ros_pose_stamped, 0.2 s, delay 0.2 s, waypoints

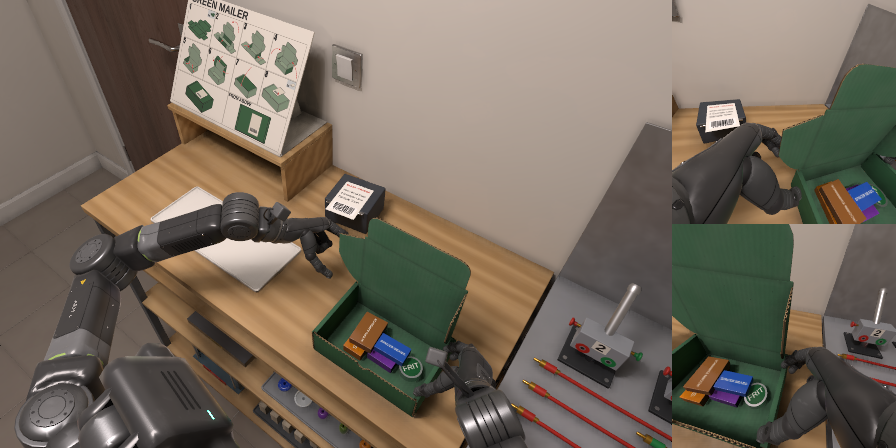R 552 -149 900, 0 51 -86, 100 -3 -2, 88, tips 19 -6 124, 24 96 125, 6 97 125, -10 40 66, -21 39 60. L 606 128 943, 3 -71 -71, -100 -5 0, 52, tips 15 -13 124, 24 -80 125, 6 -80 125, -10 -40 66, -21 -39 59. Base. Camera 142 -248 1686, 53 44 -73, 63 -77 0
right_pose: {position: {x: 0.5520, y: -0.1494, z: 0.8999}, orientation: {x: -0.693, y: -0.669, z: -0.185, w: 0.193}}
right_gripper: {position: 0.0875}
right_thumb: {thumb_x: 0.0194, thumb_y: -0.0061, thumb_z: 0.1241}
right_index: {index_x: 0.0245, index_y: 0.0963, index_z: 0.1255}
right_middle: {middle_x: 0.0061, middle_y: 0.0966, middle_z: 0.1252}
right_ring: {ring_x: -0.0100, ring_y: 0.0405, ring_z: 0.0662}
right_little: {little_x: -0.0212, little_y: 0.0388, little_z: 0.0597}
left_pose: {position: {x: 0.6062, y: 0.1280, z: 0.9428}, orientation: {x: 0.667, y: -0.639, z: 0.278, w: 0.263}}
left_gripper: {position: 0.0518}
left_thumb: {thumb_x: 0.0149, thumb_y: -0.0132, thumb_z: 0.1240}
left_index: {index_x: 0.0235, index_y: -0.0796, index_z: 0.1250}
left_middle: {middle_x: 0.0062, middle_y: -0.0804, middle_z: 0.1248}
left_ring: {ring_x: -0.0097, ring_y: -0.0405, ring_z: 0.0657}
left_little: {little_x: -0.0212, little_y: -0.0394, little_z: 0.0593}
base: {forward: 0.0000, left: 0.0000, turn_left: 0.000}

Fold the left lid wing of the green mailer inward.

right_pose: {position: {x: 0.5505, y: -0.1492, z: 0.8824}, orientation: {x: -0.698, y: -0.667, z: -0.173, w: 0.192}}
right_gripper: {position: 0.0729}
right_thumb: {thumb_x: 0.0033, thumb_y: 0.0044, thumb_z: 0.1240}
right_index: {index_x: 0.0221, index_y: 0.0973, index_z: 0.1252}
right_middle: {middle_x: 0.0060, middle_y: 0.0968, middle_z: 0.1252}
right_ring: {ring_x: -0.0098, ring_y: 0.0405, ring_z: 0.0662}
right_little: {little_x: -0.0206, little_y: 0.0389, little_z: 0.0592}
left_pose: {position: {x: 0.6075, y: 0.1276, z: 0.9438}, orientation: {x: 0.667, y: -0.641, z: 0.274, w: 0.263}}
left_gripper: {position: 0.0522}
left_thumb: {thumb_x: 0.0152, thumb_y: -0.0127, thumb_z: 0.1240}
left_index: {index_x: 0.0235, index_y: -0.0797, index_z: 0.1250}
left_ring: {ring_x: -0.0098, ring_y: -0.0405, ring_z: 0.0651}
left_little: {little_x: -0.0209, little_y: -0.0394, little_z: 0.0594}
base: {forward: 0.0000, left: -0.0001, turn_left: -0.001}
